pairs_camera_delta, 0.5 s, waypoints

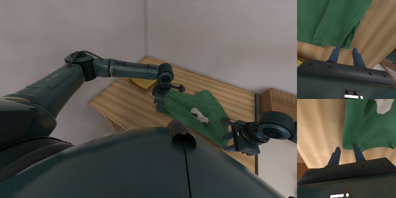R 354 199 445, 0 61 79, 33 -75 57, 39. L 64 30 549, 0 61 79, -32 75 -58, 39. Base. Head 14 53. Camera 1276, 0 -61 -79

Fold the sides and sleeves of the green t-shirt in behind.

R: position x=+0 y=+14 z=+18 rotation rx=+0.0 ry=+0.1 rz=+0.0 | L: position x=-3 y=+30 z=+28 rotation rx=+0.4 ry=+0.4 rz=+0.0 | base forward=+0 left=+0 turn_left=+0.0
